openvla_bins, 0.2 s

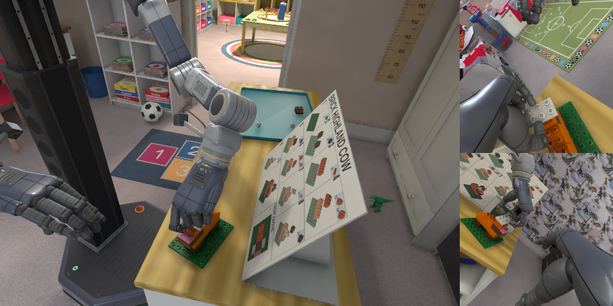R -271 123 449, 37 82 45, 91 -22 -34, 96, tips 15 -12 123, 21 106 124, 4 106 125, -13 107 122, -28 104 102. L -76 139 533, -5 79 61, 50 -51 70, 16, tips 17 -25 107, 17 -67 108, 6 -45 63, -10 -43 56, -22 -42 51. Base. Camera 1311, 6 -79 -61

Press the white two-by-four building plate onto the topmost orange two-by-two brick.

128 128 128 128 128 128 255 128 128 128 128 128 128 128 128 128 128 128 128 128 128 128 128 129 130 140 121 141 2 128 128 128 128 128 128 128 128 128 128 128 128 128 128 128 128 128 128
